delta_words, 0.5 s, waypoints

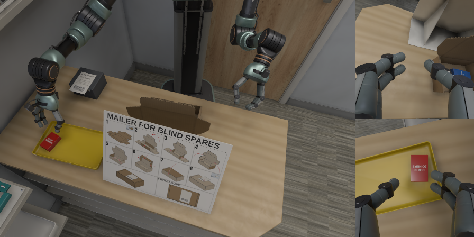R -484 808 474, -18 89 -41, -90 1 43, 52, tips 0 -35 145, 12 34 147, -12 34 147. L 250 708 517, -36 63 -69, -93 -27 25, 31, tips 0 24 145, 12 -24 146, -12 -23 147. Base. Camera 905, 1 84 53, 100 -1 0

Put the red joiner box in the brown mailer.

R left 19 down 55 near 15 tipaway 5 cw 3 tipright 2 open 1t500499500i500500500m500500500 L right 0 tipaway 0 close 1t500500500i500500500m500501500 B500500500
